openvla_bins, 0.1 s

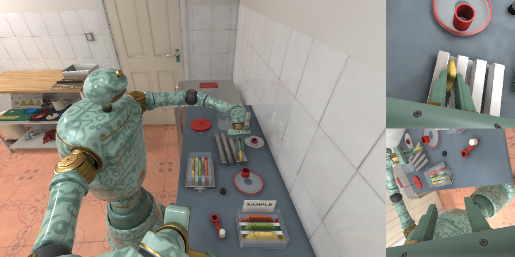R -22 234 498, 14 15 98, -11 98 -13, 46. L 255 122 1057, 7 99 10, -100 8 -3, 14. Base. Camera 790, -4 -80 -59

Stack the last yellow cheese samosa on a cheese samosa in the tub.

128 128 128 128 128 128 107 128 122 123 128 128 129 26 128 128 128
